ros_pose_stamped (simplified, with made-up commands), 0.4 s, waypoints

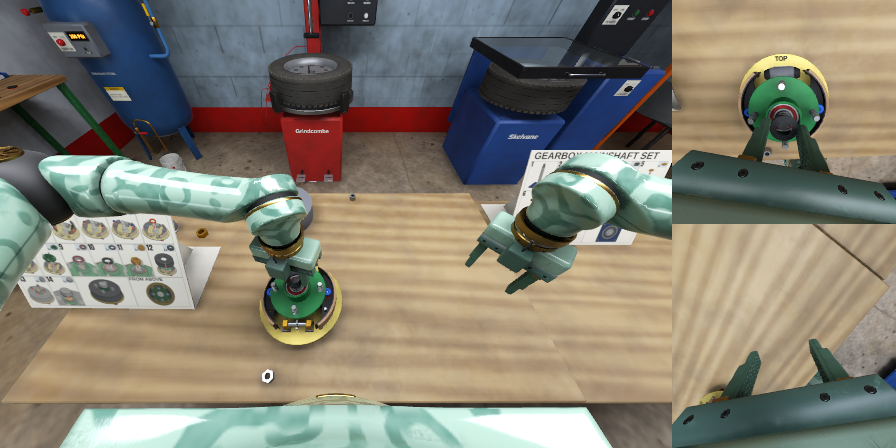R 337 -302 188, -1 0 -100, -72 -69 0, 68. L 345 85 158, 0 0 -100, -28 -96 0, 37. Base. Head 0 50. Camera 132 0 583, 64 0 -77, 0 -100 0
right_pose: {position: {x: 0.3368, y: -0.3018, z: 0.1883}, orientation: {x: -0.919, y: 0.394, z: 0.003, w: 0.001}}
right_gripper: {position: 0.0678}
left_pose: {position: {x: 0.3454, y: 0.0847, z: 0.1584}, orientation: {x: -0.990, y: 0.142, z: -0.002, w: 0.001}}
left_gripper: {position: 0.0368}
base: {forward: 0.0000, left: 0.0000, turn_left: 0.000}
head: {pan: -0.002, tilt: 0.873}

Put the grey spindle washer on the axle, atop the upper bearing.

right_pose: {position: {x: 0.3368, y: -0.3016, z: 0.1883}, orientation: {x: -0.919, y: 0.394, z: 0.003, w: 0.000}}
left_pose: {position: {x: 0.3459, y: 0.0863, z: 0.1433}, orientation: {x: -0.990, y: 0.141, z: 0.003, w: 0.005}}
left_gripper: {position: 0.0268}
base: {forward: -0.0001, left: -0.0002, turn_left: 0.000}
